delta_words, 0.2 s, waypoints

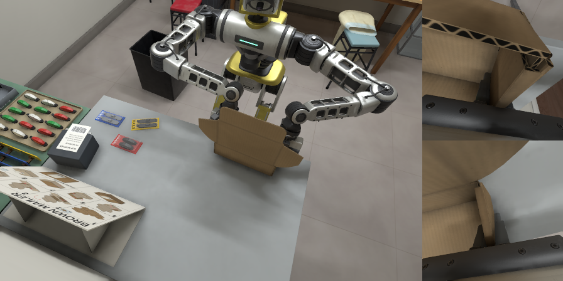R 53 808 547, -18 92 -36, -90 -1 43, 9. L 257 807 452, -17 91 -39, 92 0 -40, 10. Base. Camera 1630, 2 83 56, 100 -2 0

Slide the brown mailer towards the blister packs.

R right 2 down 3 near 1 tipnear 1 ccw 1 close 9 L down 23 tipaway 0 close 1 B500500500
